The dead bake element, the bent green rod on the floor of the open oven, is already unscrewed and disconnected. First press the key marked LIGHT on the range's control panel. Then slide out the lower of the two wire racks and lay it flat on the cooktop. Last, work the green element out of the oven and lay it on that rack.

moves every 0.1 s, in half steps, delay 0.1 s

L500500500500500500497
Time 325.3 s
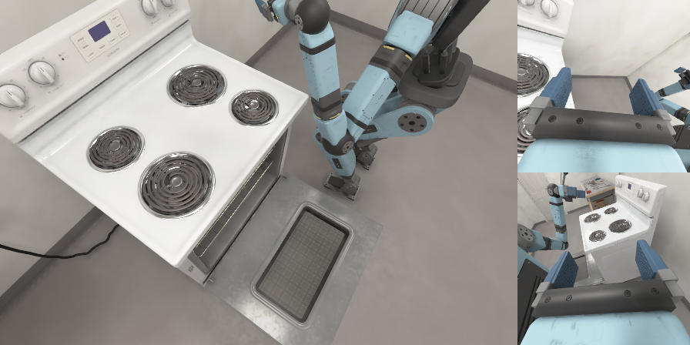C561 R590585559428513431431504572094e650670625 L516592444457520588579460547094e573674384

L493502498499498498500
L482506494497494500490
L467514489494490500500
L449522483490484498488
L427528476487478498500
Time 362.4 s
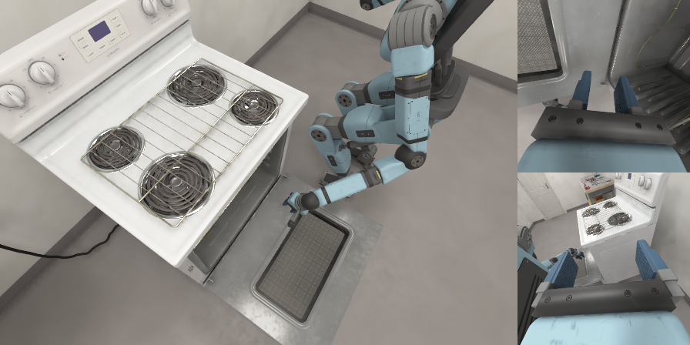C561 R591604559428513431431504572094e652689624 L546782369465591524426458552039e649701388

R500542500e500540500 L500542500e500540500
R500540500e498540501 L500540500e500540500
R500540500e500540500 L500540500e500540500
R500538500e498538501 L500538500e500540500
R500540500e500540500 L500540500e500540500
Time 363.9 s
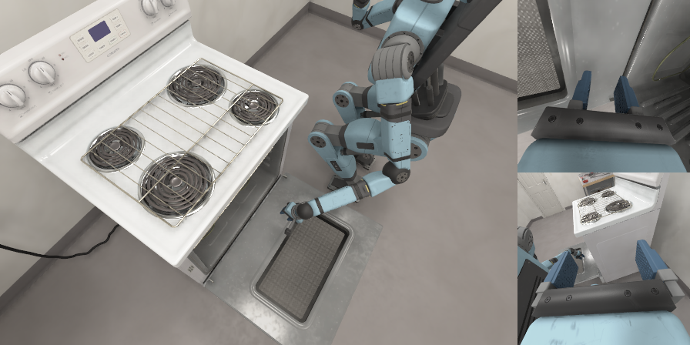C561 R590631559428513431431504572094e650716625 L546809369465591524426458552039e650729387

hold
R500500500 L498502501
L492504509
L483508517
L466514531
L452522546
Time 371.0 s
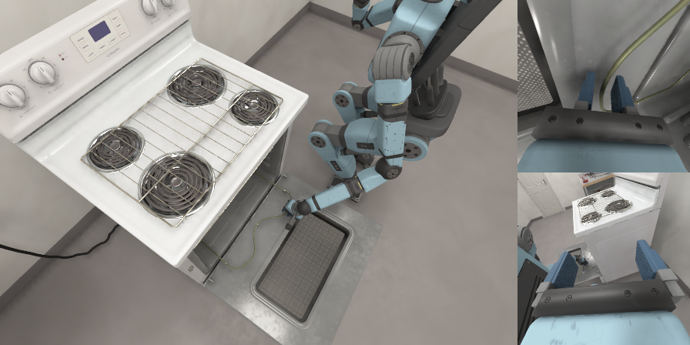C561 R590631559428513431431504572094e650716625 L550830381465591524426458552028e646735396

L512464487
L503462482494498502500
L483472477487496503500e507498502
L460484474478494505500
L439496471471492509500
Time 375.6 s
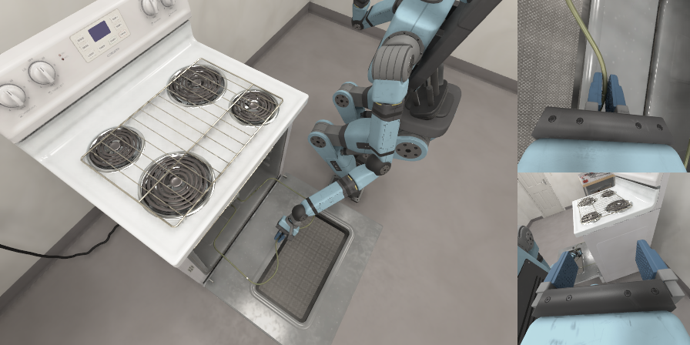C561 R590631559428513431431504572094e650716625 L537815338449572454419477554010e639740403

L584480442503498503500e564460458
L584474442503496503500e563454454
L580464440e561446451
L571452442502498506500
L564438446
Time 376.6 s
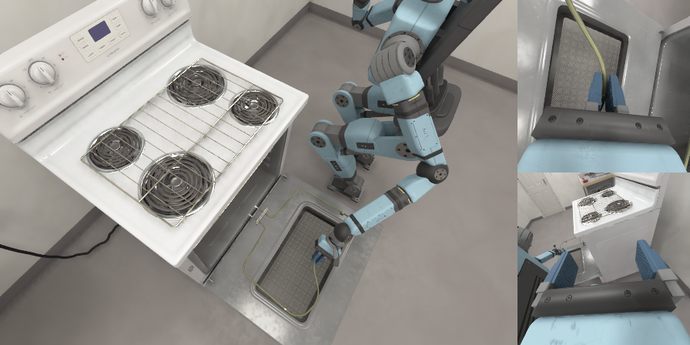C561 R590631559428513431431504572094e651716625 L572785309447571454418473551010e672709378

L507398471504500505500e527444477
L505396472502500506500e526470496
L505396472502500506500e523488509
L505398472502500506500e516502515
L505400472502500506500e508514519
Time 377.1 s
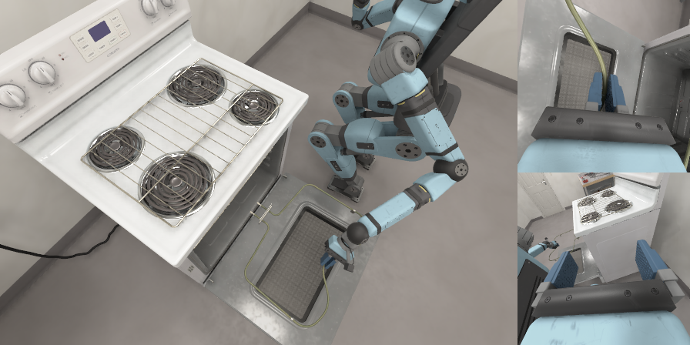C561 R590631559428513431431504572094e650716625 L573756301446571455419470550010e679697373

L505412475502500506500e500522518
L503426479502500506500e493526516
L503448485e492522512
L501468492e495516507
L500484497501500504500
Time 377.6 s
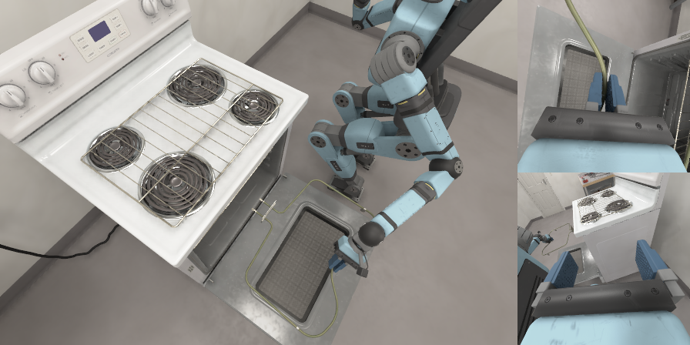C561 R590631559428513431431504572094e651716625 L575737295444571456420468550010e679701377

hold
hold
L500498500503498503500
hold
hold
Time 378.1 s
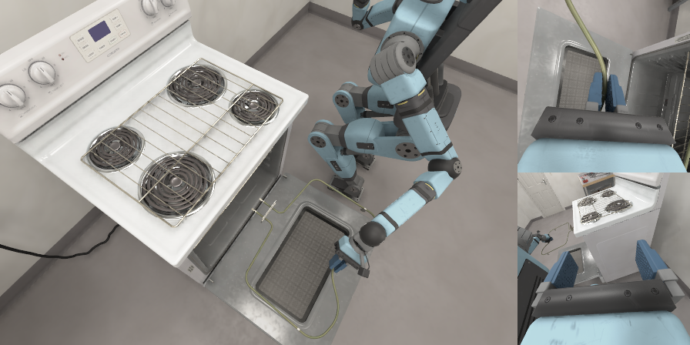C561 R590631559428513431431504572094e650716625 L575735294444570456420467549010e679702377

hold
hold
L501496502504500505500
hold
hold
L498498501
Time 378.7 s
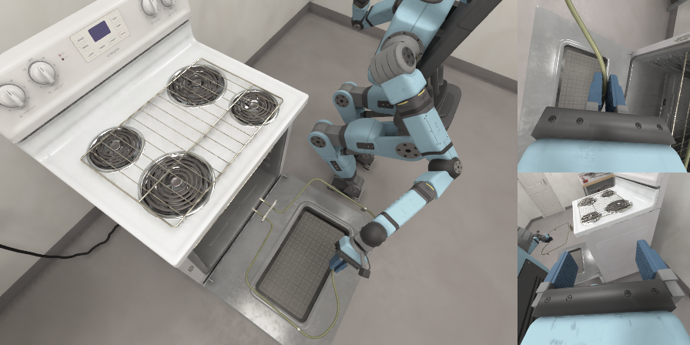C561 R590631559428513431431504572094e650716625 L575735295443570457420466549010e679702377

hold
hold
R501498502 L501494502
R500492500e502492499 L501488502e501492502
R500482500e502482499 L500480500e500482503
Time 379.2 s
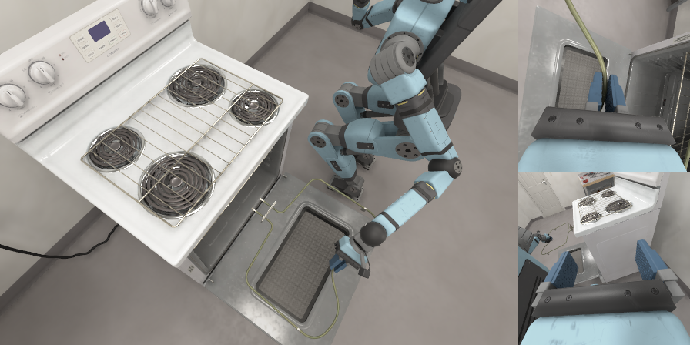C561 R590631559428513431431504572094e650715625 L575735295444570457420466549010e679702377

R500474500e503474500 L500472500e498474501
R501466502e503466500 L498464501e501466502
R501458502e498458501 L500456503e501458502
R501452502e494452502 L500448503e503454500
R500450500e491452502 L500448500e502456499
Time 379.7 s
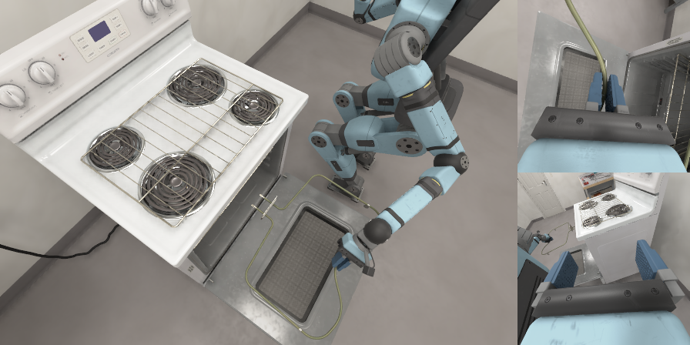C561 R590621559428513431431504572094e650707625 L575725295444570457420466549010e679693377

R500454500e494454502 L500450500e502458499
R500462500e500462500 L500458500e501462502
R501462502e502462499 L501460502e501462502
R501460502e500460500 L500458503e501460502
R500462500e502462499 L498460501e501462502
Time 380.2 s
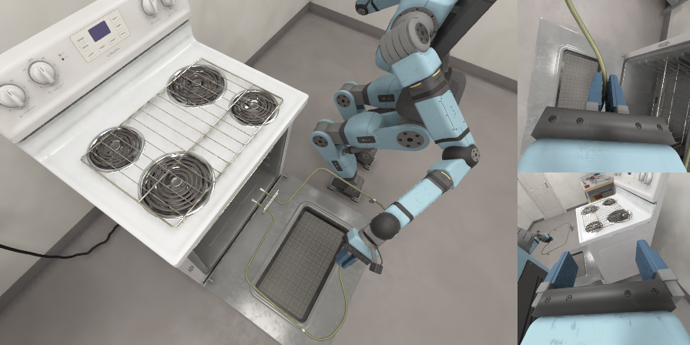C561 R590609559428513431431504572094e649695625 L575713295444570457420466549010e679682377

R500460500e500460500 L500458500e500462500
R500460500e500460500 L501458502e501462502
R501460502e500460500 L501456502e501460502
R501462502e502462499 L500458500e501460502
R501460502e500460500 L498458501e500460500
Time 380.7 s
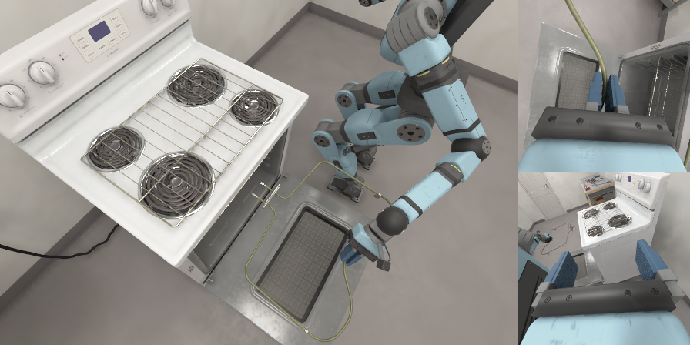C561 R590598559428513431431504572094e649683625 L575702295443570457420466549010e679670377

R500460500e500460500 L500460503e501462502
R500460500e500460500 L501458502e501462502
R501464502e503462500 L500460500e500462503
R501462502e503462500 L500458500e500462500
R500462500e500462500 L500458503e501462502
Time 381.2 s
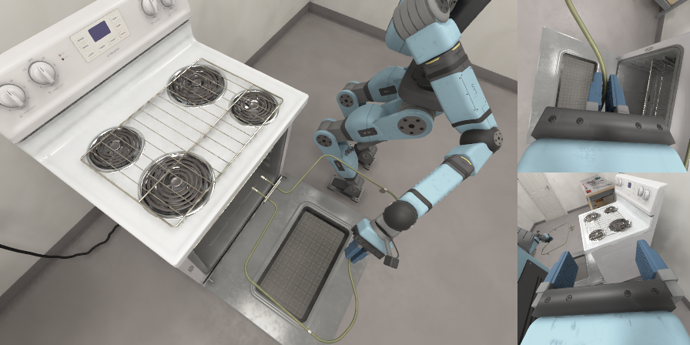C561 R590587559428513431431504572094e649672625 L575691294443570457420466549010e679659377

R500462500e499462498 L500460503e501462502
R501460502e500462500 L500460500e501462502
R501460502e500460500 L500458500e501462502
R500462500e500462500 L501458502e501462502
R500462500e500462500 L501458502e501462502
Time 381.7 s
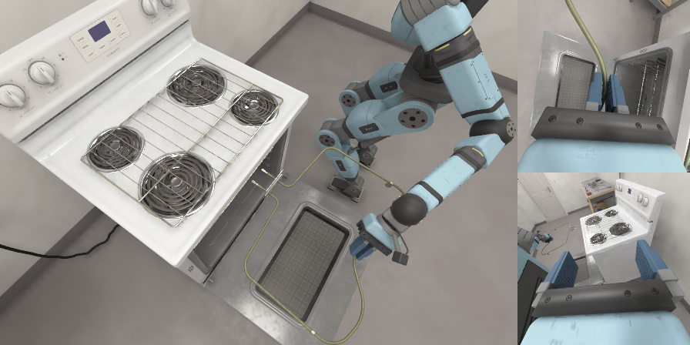C561 R590576559428513431431504572094e649661625 L574680295443570457420466549010e679648377

R501462502e502462499 L500460500e500462503
R501468502e509468498 L498466501e498464504
R500478500e512476495 L500474503e498472504
R500486500e506486498 L501484502e500484503
hold
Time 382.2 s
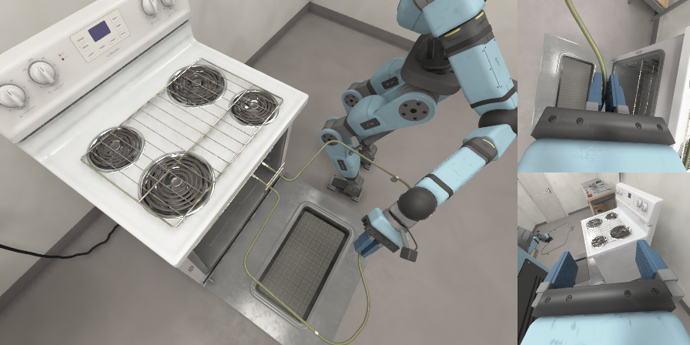C561 R590567559428513431431504572094e650652625 L575671295444570457420466549010e679638377

hold
hold
hold
L500494503
L491494511
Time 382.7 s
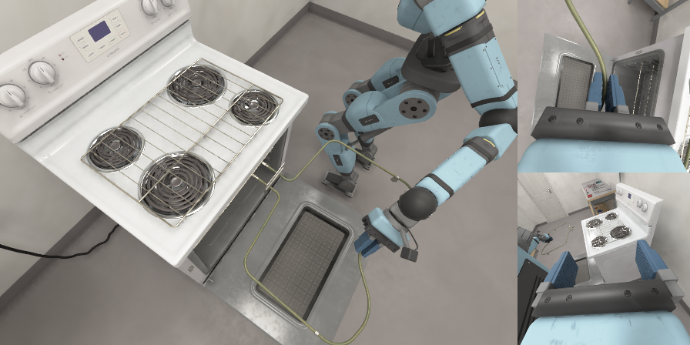C561 R590567559428513431431504572094e650651625 L575671295444570457420466549010e679638377

L480496520500500503500
L465496533
L448494547501500502500e476524502
L433492560e464534501
L424492568500500500500e459538501
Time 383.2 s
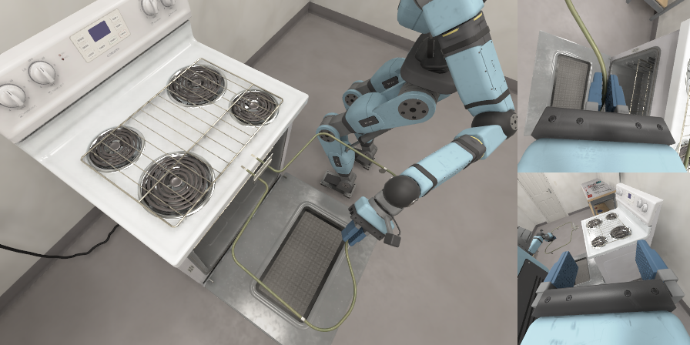C561 R590567559428513431431504572094e650651625 L565670303444570456419467549010e676641378

L422492572e453538500
L420492573500502500500e448536500
L420492573e443534498
L419492571501500502500e438534498
L419492571500500500500e433532499
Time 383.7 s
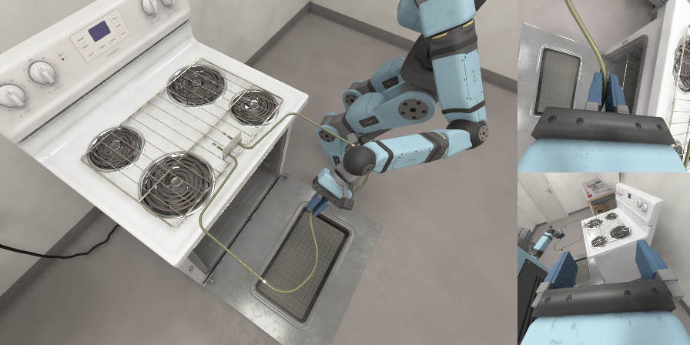C561 R590567559428513431431504572094e650651625 L543669323446571455419470550010e662651378

L422492572500500500500e431530499
L422492572501500502500e428528498
L422492572501500502500e423526499
L422492572500500500500e419522500
L420492573e418518502
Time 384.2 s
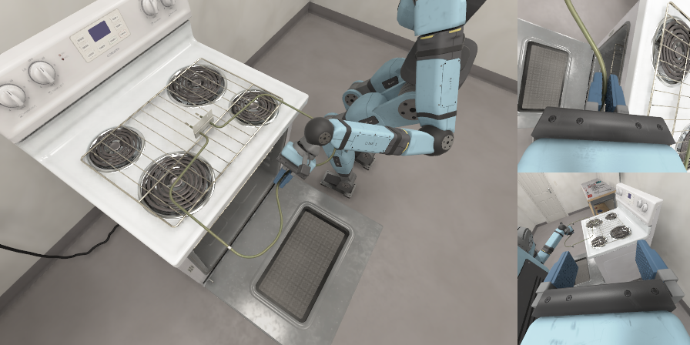C561 R590567559428513431431504572094e650651625 L520668343448572453418473549010e642660377

L420492573501500502500e415516504
L422492572500500500500e411514507
L422492572e411510510
L422490572501500502500e411506513
R501500502 L422492572501500502500e408502515
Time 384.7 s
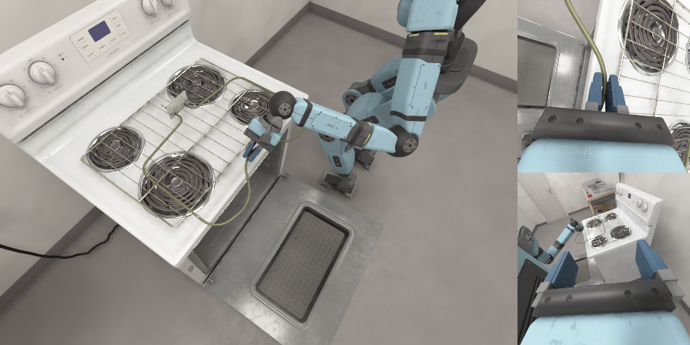C561 R590567559428513431431504572094e650651625 L498666362450572452417476549010e619664378

L422492572501500502500e409502519
L428492566500500500500e414500523
L435494560e424498525
L451502544501502502500e446498522
L468512530500502500500e465500517
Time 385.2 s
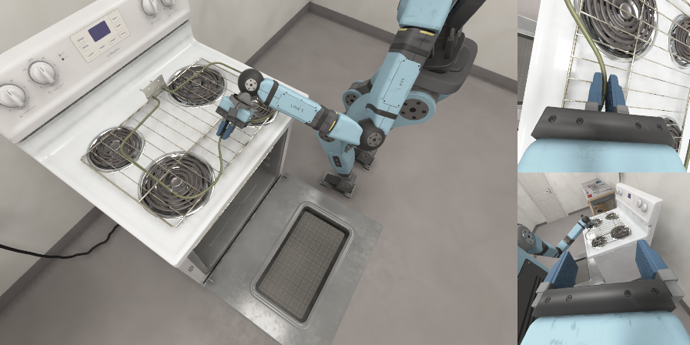C561 R590567559428513431431504572094e650651625 L478665380452573450416478549010e594663383

L484520519500500500500e482502513
L492524509499500498500e492504509
L498528504
L501528502500500500500
L503524500500500497500
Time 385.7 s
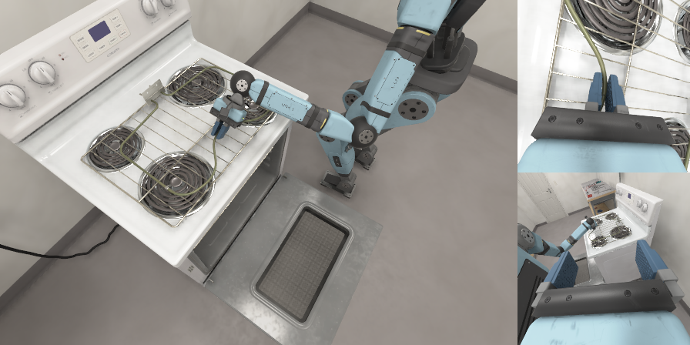C561 R590567559428513431431504572094e650651625 L474672384455573449415482550010e589664386

L501520502500500497500
L501512502
hold
hold
L500502500499500496519
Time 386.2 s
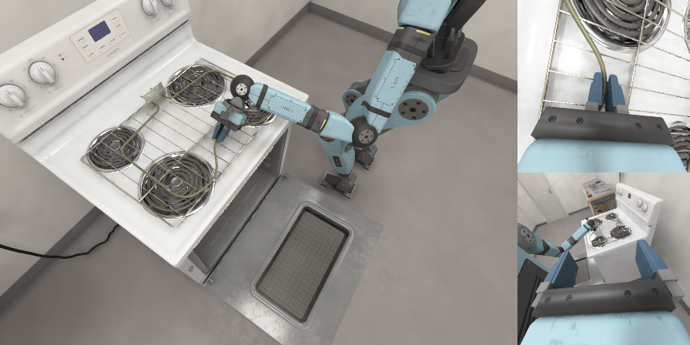C561 R590567559428513431431504572094e650651625 L474676383456573448415484550010e590664386

hold
hold
hold
L502498499
L503490500
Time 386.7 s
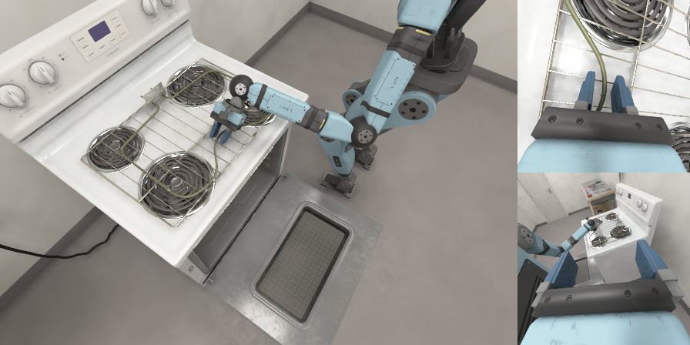C561 R590567559428513431431504572094e650651625 L474676383457573447415486550029e589664386

L504478499
L509458498501500502500
L515440496503500503507
L529426488504500507500e515496487
L543422479506500510514e531502487
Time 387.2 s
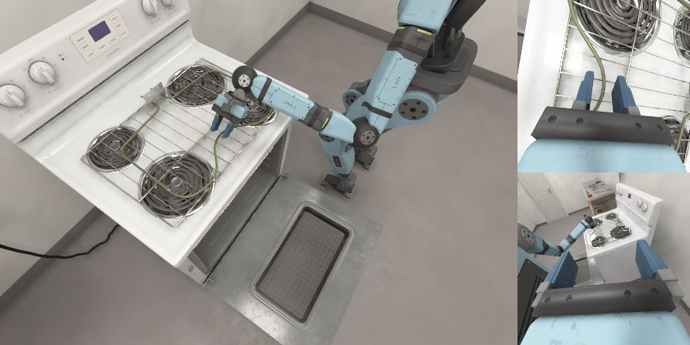C561 R590567559428513431431504572094e650651625 L477665383456573449415483550036e590662383

L554428470510500515500e546506490
L560436465514500520508
L555446469513500518500
L545456472509500516500
L531470481506498510500
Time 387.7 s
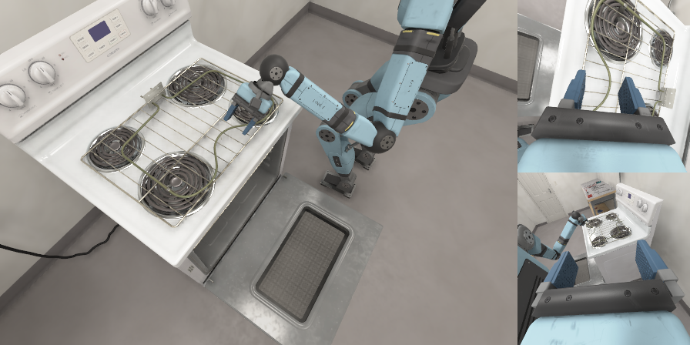C561 R591567559428513431431504572094e651651625 L492647375444570457419465547054e602664381

L519484489505498506500
L508492494
L503498497498500501503
hold
hold
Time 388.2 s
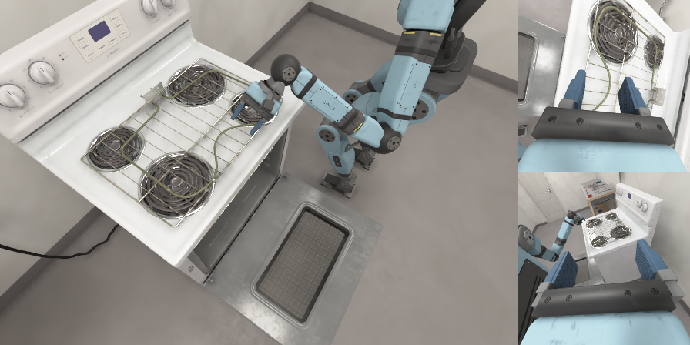C561 R590567559428513431431504572094e651651625 L496643372441569458421460546057e607665381

hold
hold
hold
hold
hold
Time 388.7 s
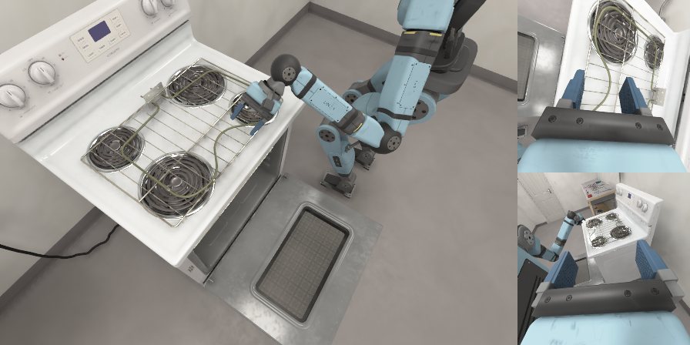C561 R590567559428513431431504572094e651651625 L496643372441569458421460546057e607665381

hold
hold
